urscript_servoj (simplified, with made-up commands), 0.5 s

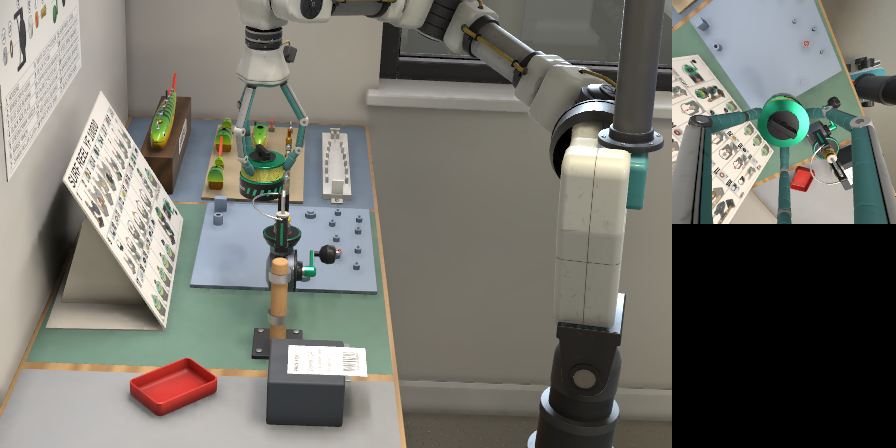R joints 112 38 -89 102 107 -99 -71, 582 -138 236, -1 0 -100, -73 69 0, 64, tips 0 -41 199, 35 21 199, -29 18 199. Torso joints 316. Camera 12 1514 951, 23 -88 -43, -96 -28 5
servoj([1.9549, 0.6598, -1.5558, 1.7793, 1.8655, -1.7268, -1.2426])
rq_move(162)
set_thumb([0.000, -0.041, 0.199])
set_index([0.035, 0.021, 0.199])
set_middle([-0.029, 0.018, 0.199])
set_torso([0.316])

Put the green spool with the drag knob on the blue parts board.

servoj([1.7772, 0.7186, -1.6598, 1.8309, 1.6707, -1.5527, -1.2797])
rq_move(184)
set_thumb([0.000, -0.022, 0.196])
set_index([0.017, 0.000, 0.194])
set_middle([-0.020, 0.008, 0.197])
